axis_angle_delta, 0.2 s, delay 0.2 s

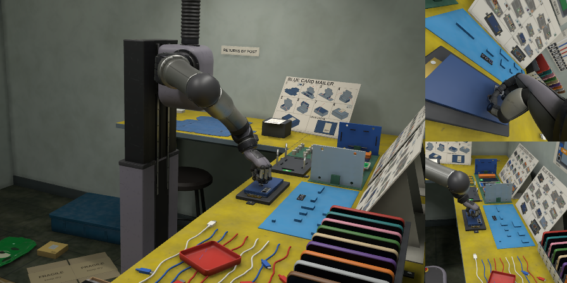R 377 -108 33, 0 0 -100, 94 -34 0, 0, tips 14 33 90, 16 42 91, 6 37 58, -8 34 51. Base. Camera 831 -1435 515, -42 88 -24, 90 44 4

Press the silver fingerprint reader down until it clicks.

position: -0.1 0.0 -1.3; thumb: 0.1 0.2 -0.1; index: 0.1 -0.2 -0.1; middle: 0.0 0.0 0.0; ring: 0.0 0.0 0.0
